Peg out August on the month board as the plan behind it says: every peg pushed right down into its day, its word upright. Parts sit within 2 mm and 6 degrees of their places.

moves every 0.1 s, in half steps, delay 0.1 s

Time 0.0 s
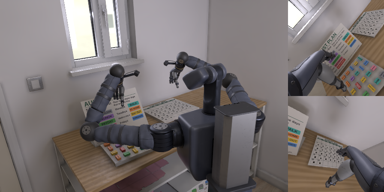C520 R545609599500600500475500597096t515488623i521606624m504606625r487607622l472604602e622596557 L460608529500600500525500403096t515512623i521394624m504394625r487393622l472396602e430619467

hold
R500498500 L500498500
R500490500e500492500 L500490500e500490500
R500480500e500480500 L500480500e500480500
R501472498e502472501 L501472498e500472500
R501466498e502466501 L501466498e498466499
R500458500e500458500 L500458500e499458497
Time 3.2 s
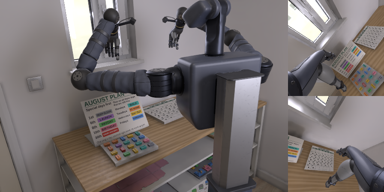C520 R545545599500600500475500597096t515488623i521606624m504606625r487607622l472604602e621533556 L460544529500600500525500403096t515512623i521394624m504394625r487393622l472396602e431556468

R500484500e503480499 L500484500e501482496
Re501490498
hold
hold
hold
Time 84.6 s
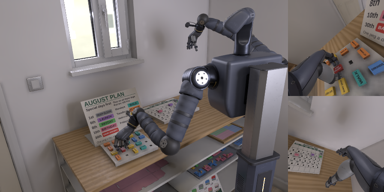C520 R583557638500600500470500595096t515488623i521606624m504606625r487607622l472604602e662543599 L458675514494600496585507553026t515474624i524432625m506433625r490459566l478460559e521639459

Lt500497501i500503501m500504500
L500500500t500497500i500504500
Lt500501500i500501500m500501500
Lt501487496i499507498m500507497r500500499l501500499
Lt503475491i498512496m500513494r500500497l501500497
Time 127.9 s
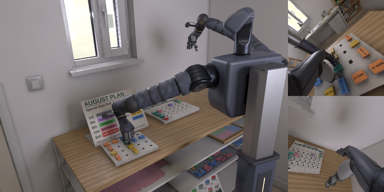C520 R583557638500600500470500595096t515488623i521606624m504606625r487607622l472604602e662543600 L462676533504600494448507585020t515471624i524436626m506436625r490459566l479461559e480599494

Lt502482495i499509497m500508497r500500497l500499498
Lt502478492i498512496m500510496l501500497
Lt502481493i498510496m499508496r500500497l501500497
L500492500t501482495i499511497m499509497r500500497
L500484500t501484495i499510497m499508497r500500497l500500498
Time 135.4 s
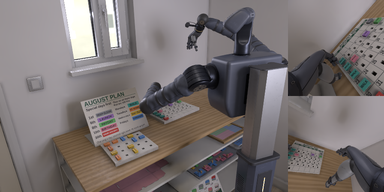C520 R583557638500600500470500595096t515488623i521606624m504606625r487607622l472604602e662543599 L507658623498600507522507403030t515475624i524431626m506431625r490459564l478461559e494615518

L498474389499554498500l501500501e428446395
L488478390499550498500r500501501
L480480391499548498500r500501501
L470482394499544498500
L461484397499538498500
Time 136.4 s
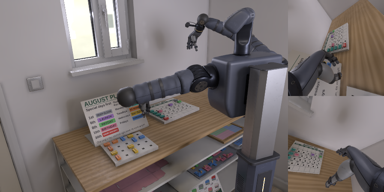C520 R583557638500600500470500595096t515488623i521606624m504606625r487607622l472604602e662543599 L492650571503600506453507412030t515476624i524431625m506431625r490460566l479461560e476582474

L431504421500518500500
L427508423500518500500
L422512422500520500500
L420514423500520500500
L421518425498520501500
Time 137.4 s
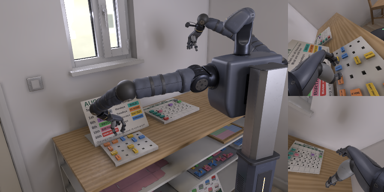C520 R583557638500600500470500595096t515488623i521606624m504606625r487607622l472604602e662543599 L448660528505600505422508438030t515476624i524431625m506431625r490460566l479461560e476577469

L443544447498522501500
L463540464498516501500
L478532478498510501500
L491520490
L499512498
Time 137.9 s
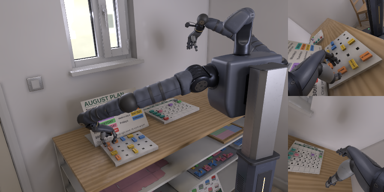C520 R583557638500600500470500595096t515488623i521606624m504606625r487607622l472604602e662543599 L439669518507600504415508448030t515476624i524431625m506431625r490460566l479461560e477591477

hold
hold
hold
L500512500
L502522499
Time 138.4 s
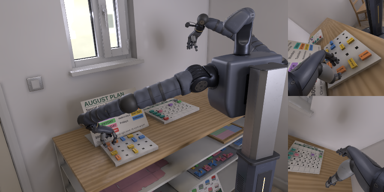C520 R583557638500600500470500595096t515488623i521606624m504606625r487607622l472604602e662543599 L439670518506600504415507448030t515476624i524431625m506431625r490460566l479461560e477592478

L503524501
L501520502t500496500i500503500m500504500
L501514502t500495500i500504500m500505500
L500508500t500495500m500505500
Lt500496500i500504500m500504500
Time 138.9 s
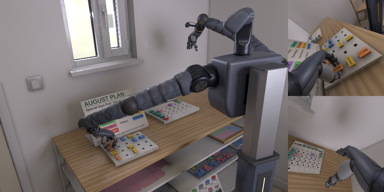C520 R583557638500600500470500595096t515488623i521606624m504606625r487607622l472604602e662543599 L439676519506600504415507448022t515471624i524434625m506435625r490460566l479461560e478597482

Lt500499500i500499501m500501500
Lt501488497i499504499m500505498r500500499l500500499
Lt502477492i499509497m500510495r500500497l500500497
L502500499t502477491i499510496m500511495
L502494499t502479492i499509497r500500497l501500497
L502486499t502480493m499511496r500500497
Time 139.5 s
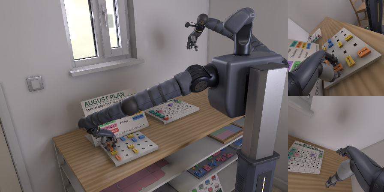C520 R583557638500600500470500595096t515488623i521606624m504606625r487607622l472604602e662543599 L439676518506600504415507448017t515469624i524437625m507437625r490460563l479461557e478596482

L502476499l501499498
L503468501r500500497l500500498
L506462513500496500500t502481494i499508498m499510496l500500498
L512462525500490500500t502482494r500499497l500500498
L526468542500484500500i499507498l500499498
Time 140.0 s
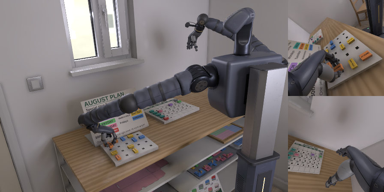C520 R583557638500600500470500595096t515488623i521606624m504606625r487607622l472604602e662543599 L440668520506600504416507446017t515469624i524437625m506437625r491460559l479460553e477589475

L538474559500480500500t501484495m500509496r499499498
L549482575502478499500m500509497r499499499l500499499
L557490580502476499500t501485495i499506498l500499499
L564496580500476500500m499508497r500498499
L566498580502478499500t501485496
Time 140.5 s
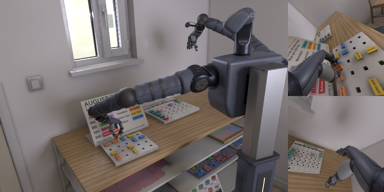C520 R583557638500600500470500595096t515488623i521606624m504606625r487607622l472604602e662543599 L452663538505600504428506431017t515469624i523436625m507437625r490458556l478459551e476581470

L569500579502480499500e497494505
L571500578502480499500
L573498575503480501500
L575500570500482500500
L576500568500482500500t501486496
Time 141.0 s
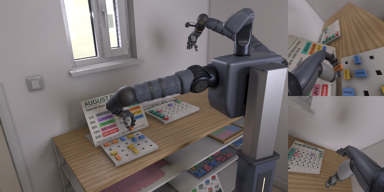C520 R583557638500600500470500595096t515488623i521606624m504606625r487607622l472604602e662544599 L471663559504600505443507418017t515469624i523436625m506437625r490457556l478458551e476583473

L576498568502480499500i499505499
L575498564502480499500t501487496m500507497
L571500557500480500500i500505499
L565500553500480500500t500488496
L560500548500480500500
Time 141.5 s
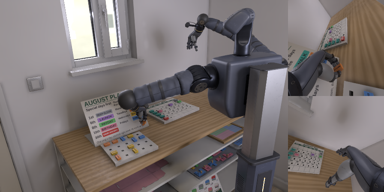C520 R583557638500600500470500595096t515488623i521606624m504606625r487607622l472604602e662544599 L489664575503600506456507410017t516469624i523436625m506437625r490457556l478458551e476588478

L556498543500480500500
L555498541500478500500
L555500541500476500500t500486496
L558500544500474500500m500508497
L563500551501468502500
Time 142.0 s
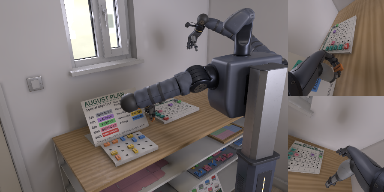C520 R583557638500600500470500595096t515488623i521606624m504606625r487607622l472604602e662544599 L505664587502600506475506403017t515469624i524436625m506437625r490457556l478458551e478596487

L568500556501462502500
L575500562500454500500
L578500565500448500500
L575504564501442502500
L570506561501440502500
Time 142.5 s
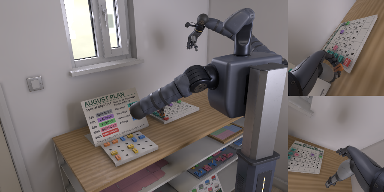C520 R583557638500600500470500595096t515488623i521606624m504606625r487607622l472604602e662544599 L526664604499600506517506402017t515469624i524436625m507437625r490457556l478458551e493618509

L561508552501446502500
L549510541501454502500e577532570
L532512528501466502500
L518514517500478500500
L509514508498490501500
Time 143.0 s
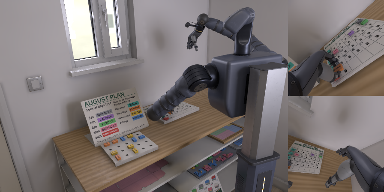C520 R583557638500600500470500595096t515488623i521606624m504606625r487607622l472604602e662543599 L539666616496600506556507417017t515469624i524436625m507437625r490457556l478458551e511627525

L503510501
hold
hold
hold
L501508497500504500500
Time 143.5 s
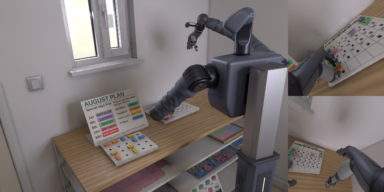C520 R583557638500600500470500595096t515488623i521606624m504606625r487607622l472604602e662543599 L540668616496600505558507419017t515469624i524436625m507437625r490457556l478458551e512628526

L501518496500508500500
L499520496
L499514498
L500512500
L500514500
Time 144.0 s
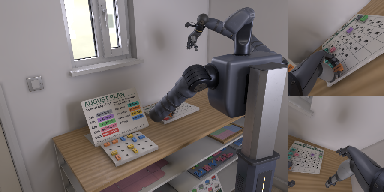C520 R583557638500600500470500595096t515488623i521606624m504606625r487607622l472604602e662543599 L540672616496600505555507417017t515469624i524436625m507437625r490457556l478458551e511629524

hold
hold
Lt501487497
hold
hold
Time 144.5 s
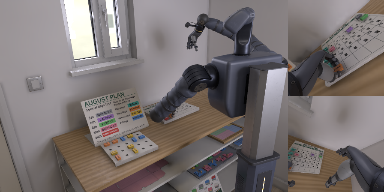C520 R583557638500600500470500595096t515488623i521606624m504606625r487607622l472604602e662543599 L540673616496600506555507417017t516469624i524436625m507437625r490457556l478458551e512629524

L500506500t501488496i499504499m499507497
L500512500t500490497m499506498
L500512500t500491497i499503499
L500510500
L500508500t500490497i500504499m500506497
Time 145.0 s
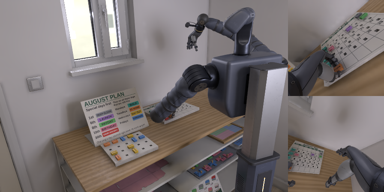C520 R583557638500600500470500595096t515488623i521606624m504606625r487607622l472604602e662543599 L540675616496600506555507417018t516469624i523436625m506437625r490457556l478458551e512630523

Lt500491498i500503499m500505498
Lt500497500i500501500m500501500
L500500500t500501500i500499500m500499500
L500494500t500502500i500498500m500498500
L500486500t500503500i500497500m500497500
L500472500t500504500i500496500m500496500
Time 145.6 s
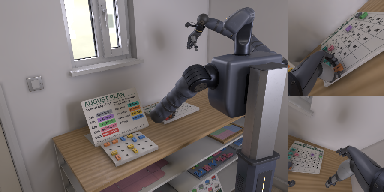C520 R583557638500600500470500595096t515488623i521606624m504606625r487607622l472604602e662543599 L540675616496600505555507417022t516472624i524434625m506435625r490457556l478458551e512630523

L499466498i500498500m500496500r500501502l500501501
L500470500i500499500m500497500r500503503l501503503e489488506
L500478500i500499500r500501505l500502505
L500488500r500501503l500501503
Lr500500502l500500502
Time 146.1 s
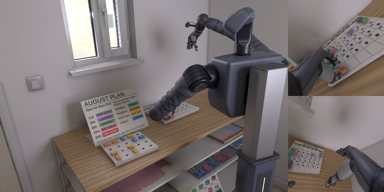C520 R583557638500600500470500595096t515488623i521606624m504606625r487607622l472604602e662543599 L540668616496600506555507417029t515475624i524431625m506431625r490459560l478461555e510627525

Lr500500502l501500502
Lr500500502
Lr500500502l501500502
Lr500500502l500500502e520522489
Lr500500502e544544480
L502500499r500500502l500500501e557552475
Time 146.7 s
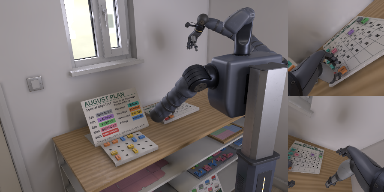C520 R583557638500600500470500595096t515488623i521606624m504606625r487607622l472604602e662543599 L540668616496600505555506417030t516475624i524431625m506430625r490459564l479461559e515632523

Ll500500501e562548478
Lr500501501e567544480
Le572540481
Le577534484
Le580528487
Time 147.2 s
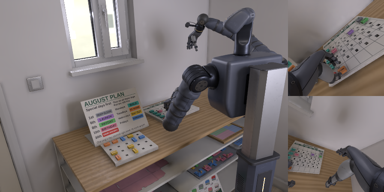C520 R583557638500600500470500595096t515488623i521606624m504606625r487607622l472604602e662543599 L540668616496600505555506417030t516475624i524431625m506430625r490460566l478461560e529642518

L500500500e581524491
Le557514494
hold
hold
hold
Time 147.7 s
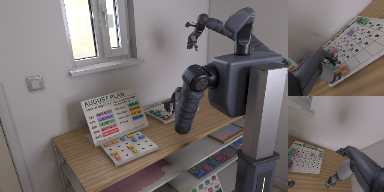C520 R583557638500600500470500595096t515488623i521606624m504606625r487607622l472604602e662543599 L540668616496600505555507417030t516475624i524431625m506430625r490460566l478461560e545646516

hold
L491490492500492500500e489498499
L482480483500482500500e474496498
L468480472502470499500e463494497
L456484462500458500500e456494495
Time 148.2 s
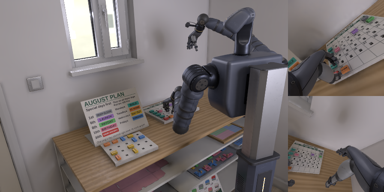C520 R583557638500600500470500595096t515488623i521606624m504606625r487607622l472604602e662543599 L536665612495600506566507425030t516475624i524431625m506430625r490460566l478461560e540646516

L444490451500446500500e452490494
L440494444500440500500e462492493
L437498441498438501500e487498492
L438500438498436501500e504504492
L439500435498436501500t499501500
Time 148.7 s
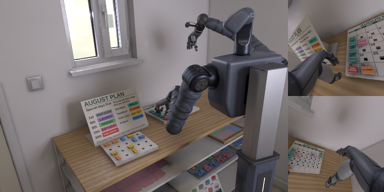C520 R583557638500600500470500595096t515488623i521606624m504606625r487607622l472604602e662543599 L521663599493600503593507464030t516475624i524431625m506430625r490460566l478461560e533645514

L439500435498436501500
L438500438499436498500
L439500440500436500500e545508509
L438500438498436501500e576510520
L439502435497436499500e577504530
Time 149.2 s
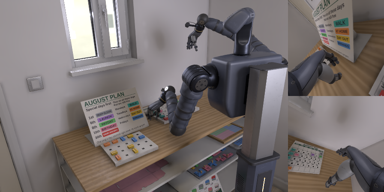C520 R583557638500600500470500595096t515488623i521606624m504606625r487607622l472604602e662543599 L502663580493600499595507529030t515476624i524431625m506430625r490460566l478461560e543647514

L439502435498436501500e558494538
L438502438498436501500e540486546
L434504439498436501500e523478551
L432502440498436501500e507472554
L433502442498436501500e491468557
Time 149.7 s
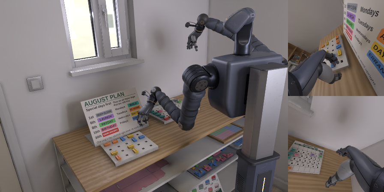C520 R583557638500600500470500595096t515488623i521606624m504606625r487607622l472604602e662543599 L487663565495600496567506574030t515476624i524431625m506430625r490460566l478461560e552644523

L434502444498436501500e477464558
L432500446498438501500e460458557
L428500447498438501500e444452554
L427502450498436501500e429446548
L425502451500436500500e417440542
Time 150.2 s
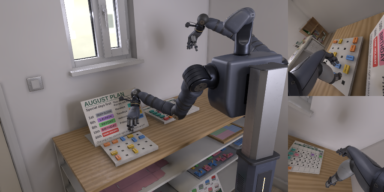C520 R583557638500600500470500595096t515488623i521606624m504606625r487607622l472604602e662543599 L466664549499600493507507599030t515476624i524431625m506430625r490460566l478461560e539631541

L424504453500438500500e404430533
L423508457500440500500e394418522
L430514466500446500500e389418502
L439518473500454500500e395428481
L458518482500468500500e419452471
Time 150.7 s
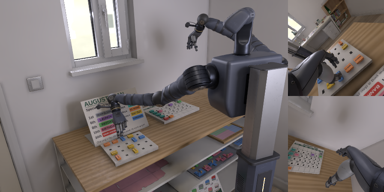C520 R583557638500600500470500595096t515488623i521606624m504606625r487607622l472604602e662543600 L447667538504600493456508589030t515476624i524431625m506430625r490460566l478461560e511610543

L476518491501480502500
L489514497
L496510499
hold
L502502499
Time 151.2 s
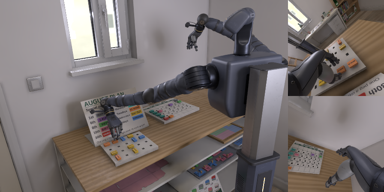C520 R583557638500600500470500595096t515488623i521606624m504606625r487607622l472604602e662543599 L444670537503600494448507585030t515476624i524431625m506430625r490460566l478461560e503607539

hold
hold
L498510501
L498520501
L499524498
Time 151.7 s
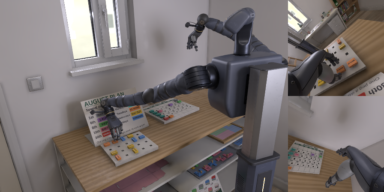C520 R583557638500600500470500595096t515488623i521606624m504606625r487607622l472604602e662543599 L443672537503600494448507585030t515476624i524431625m506430625r490460566l478461560e502607537

L500520500t500495500i500503500m500504500
L500514500i500504500m500505500
L500508500t500495500i500504500m500505500
Lt500496500i500504500m500504500
Lt501494499m500503499
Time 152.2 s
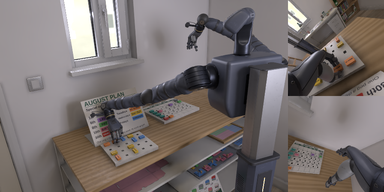C520 R583557638500600500470500595096t515488623i521606624m504606625r487607622l472604602e662543599 L443676537503600494448507585021t515471625i524435625m506436626r490460566l478461560e500607535

Lt502482494i499508498m500508496r500499498l501499498
Lt503472489i498512496m499513494r500500497
Lt502479492i498510496m499510495r500500497l501500497
L500494500t502480493m500511496r500500497l500500498
L500484500t501482494i499510497m500510496r500500497l500500498
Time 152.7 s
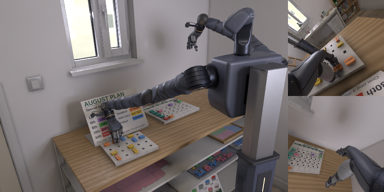C520 R583557638500600500470500595096t515488623i521606624m504606625r487607622l472604602e662543599 L443676537504600494448507585017t515468624i523436625m506437625r490460562l479461556e500607536

L500476500r500500497l500500498
L502470499t501482494i499509498r500500497l501499498
L506462504500508500500t501483495m500509497l500499498
L510456511500518500500t501484495i499508498r500499497l500499498e543500541
L519458519500530500500t501485495m500508497l500500498e561502552
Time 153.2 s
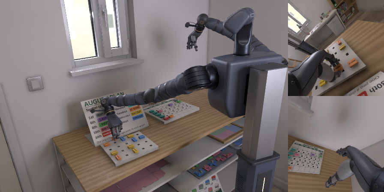C520 R583557638500600500470500595096t515488623i521606624m504606625r487607622l472604602e662543599 L444668538503600494452507587017t515469624i523436625m506437625r490460559l479459553e504608540

L528460527498542501500t501486496i499507498m500507497l500499498e577514551
L536466535498554501500t500487496i499506498r499499499e594526545
L540472540498562501500t500488497m499506498
L543476543498564501500t500489497i500505499r499498499e599538521
L544480547498564501500e589552497
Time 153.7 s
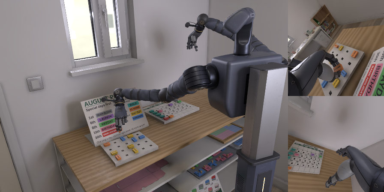C520 R583557638500600500470500595096t515488623i521606624m504606625r487607622l472604602e662543599 L452658546500600493496507600017t515469624i523437625m506437625r490458556l478458551e526612552

L546482550500564500500e574562476
L546482552499564498500t501489497m500505498e562564463
L547484556500564500500t501490497i499504498e549560457
L551484561500564500500t501491497e537556452
L554486564500564500500e526550450
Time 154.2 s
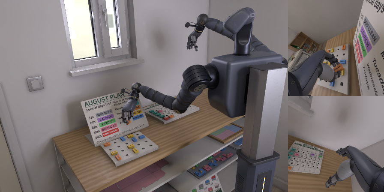C520 R583557638500600500470500595096t515488623i521606624m504606625r487607622l472604602e662543599 L466653563495600494558507581018t515469624i524436625m506437625r490457556l478458551e548630543

L556488568500562500500t501488497i499505499m500506498e511544448
L559490571502562499500t502482495i499508498m500508497e499536450
L562492575501564497500t502480493i499509497m500510496e487530454
L566494580499564498500i499509497e476524459
L568498581500562500500t501483495i499508498m499509497e466518465
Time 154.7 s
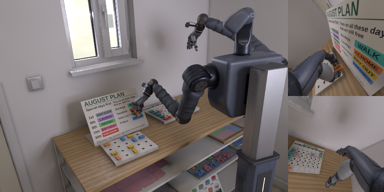C520 R583557638500600500470500595096t515488623i521606624m504606625r487607622l472604602e662543599 L481650581493600497592507539017t515469624i524437625m507437625r490457556l478458551e549639532

L570504580502560499500t501484495e475510474
L571508578501558497500e496506489
L573510577501556497500t501486496i499507498m500508497
L577514576502556499500t501487496i499506498m500507497
L578518574504558499500t501488497m500506498e487502492
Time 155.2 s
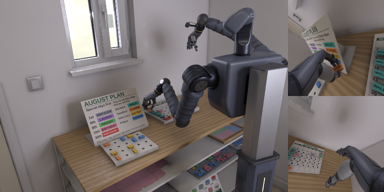C520 R583557638500600500470500595096t515488623i521606624m504606625r487607622l472604602e662543599 L504653605493600500597507478017t515469624i524437625m506437625r490457556l478458551e547642527

L579524569504558499500t501489497i499505499e452498488
L577530562502558499500e438492489
L577534557502558499500t501489497i500504499e439488494
L571538551501554497500t501490498m500505498e444484497
L561538539501546497500e450484501
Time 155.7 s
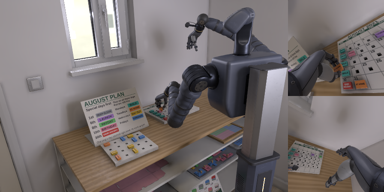C520 R583557638500600500470500595096t515488623i521606624m504606625r487607622l472604602e662543599 L525661620494600504575507434018t515469624i524437625m506437626r490457556l478458551e536640525

L540530527501534497500t500491498e458486501
L520522517501520497500i499503499m499504498e477492499
L505512509504508499500t500493498i499502499e491496499
L499508504502502499500m500503499r500500501l500500501
L496504501
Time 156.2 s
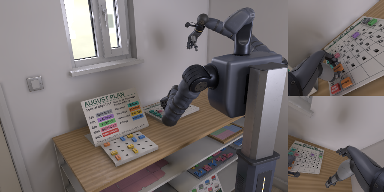C520 R583557638500600500470500595096t515488623i521606624m504606625r487607622l472604602e662543599 L534668625496600505558507419018t515470625i523436625m506437625r490457556l478458551e529638526

L498500501t501490497i500504499m500505498
Lt501488497i500505499m499506498l501500500
Li500506499m499507498r500500499
Lt501488496m500507497l500500499
hold
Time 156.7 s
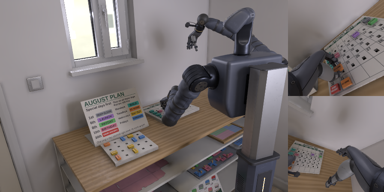C520 R583557638500600500470500595096t515488623i521606624m504606625r487607622l472604602e662543599 L533668625496600505558507419018t515469624i524437625m506437626r490457556l478458552e529638526

L500504500500502500500t501490497i499504499m500505498
L499512498500506500500t501491498
L499518496500506500500t501489497
L499516498
L500514500
